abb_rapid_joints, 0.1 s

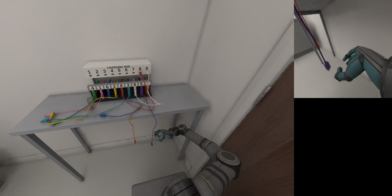R joints 81 95 67 93 -25 54 -32, 439 -26 556, -36 73 -58, 90 44 -1, 15, tips 14 20 91, 14 58 92, 6 37 62. Torso joints 294. Base. Camera 25 140 1282, 79 -17 -59, -21 -98 0
MoveAbsJ [81.4,95.1,66.9,92.7,-25.3,53.7,-31.7], vmax, fine, tool0;
g_MoveTo 15.0;
Set_thumb [14.4,20.0,90.8];
Set_index [14.1,58.3,91.6];
Set_middle [5.5,36.9,62.0];
Set_torso [293.6];
Set_base [0.0,0.0,0.0];

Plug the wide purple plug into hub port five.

MoveAbsJ [82.0,94.8,66.5,94.7,-25.6,52.3,-31.4], vmax, fine, tool0;
g_MoveTo 14.9;
Set_thumb [14.1,20.4,90.5];
Set_index [14.2,58.4,91.6];
Set_middle [5.5,36.9,62.1];
